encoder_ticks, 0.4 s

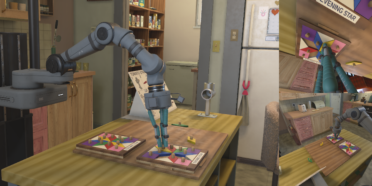R joints -20 22 53 75 -19 46 105, 724 15 873, 20 -8 -98, -89 40 -22, 12. Torso joints 759. Base. Camera 1115 -1033 1256, -42 89 -17, 90 43 3
1817,2301,2657,2900,1833,2575,3239,12,759,0,0,2048

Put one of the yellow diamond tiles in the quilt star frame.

1816,2302,2662,2900,1834,2569,3242,0,759,0,0,2048
